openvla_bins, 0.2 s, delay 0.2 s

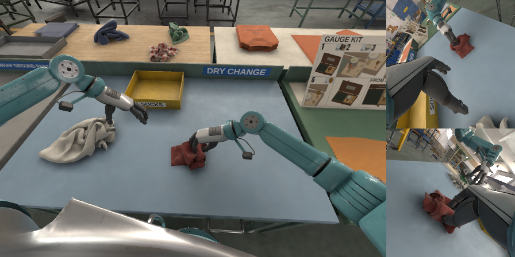R 18 77 590, -32 55 77, -94 -26 -21, 12, tips 15 30 125, 21 57 127, 4 56 126. L -234 -26 564, -8 61 79, -99 5 -14, 96, tips 15 12 123, 21 -106 124, 4 -106 125. Base. Head 15 53. Camera 1395, 0 -60 -80

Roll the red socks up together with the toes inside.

120 122 117 126 139 109 0 129 131 128 128 127 128 128 130 128 128 128 128 128 128 128 255 128 128 128 128 128 128 128 128 128 128 128 128 128 128
